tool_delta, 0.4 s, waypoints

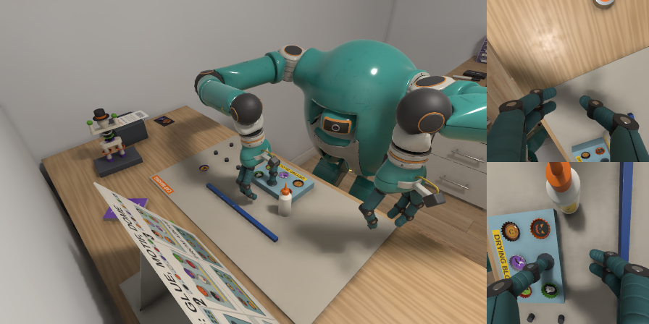R 25 516 593, 14 99 0, -77 11 -62, 62, tips 0 -39 144, 12 40 145, -12 40 145. L 260 440 389, 0 100 0, -97 0 -25, 34, tips 0 26 146, 12 -25 147, -12 -25 147. Base. Camera 557, -3 59 81, 100 5 0

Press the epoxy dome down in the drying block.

R500492496485532512501t500498498i500500498m500500498 L500500500500500500501t500500500i500500500m500501500 B500500500
